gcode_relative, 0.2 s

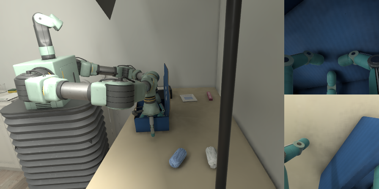R 499 -62 808, 3 0 -100, 6 100 0, 95, tips 0 -56 146, 48 27 146, -49 28 147. L 523 114 785, 2 -18 -98, -1 98 -18, 31, tips 0 22 131, 21 -12 133, -21 -12 133. Base. Camera 477 -877 1273, -2 95 -32, 100 -1 -9

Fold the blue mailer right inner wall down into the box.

T1 G91 G1 X1.5 Y3.4 Z9.1 A-1.2 B-6.5 C2.2 S79.1
T2 G91 G1 X0.0 Y0.0 Z0.0 A0.0 B0.0 C0.0 S50.5
T2 M100 (thumb) 0.0 1.2 0.1
